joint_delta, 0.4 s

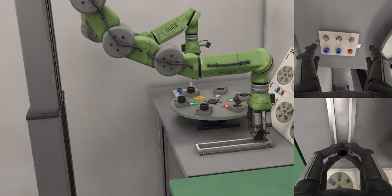R joints 3 28 24 38 144 111 50, 623 -229 50, 0 0 -100, -1 100 0, 1, tips 19 -8 146, 18 9 146, -18 14 146, -18 -13 146. L joints 18 2 49 59 124 143 -161, 518 340 129, 0 0 -100, 6 -100 0, 126, tips 18 74 147, 18 -74 147, -18 -74 147, -18 74 147. Torso joints 818. Base. Camera 111 -1532 645, 9 94 -31, 99 -12 -6

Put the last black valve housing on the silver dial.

R462446619537412656450499t500504499i500494498m500493498r500506498 B500500500
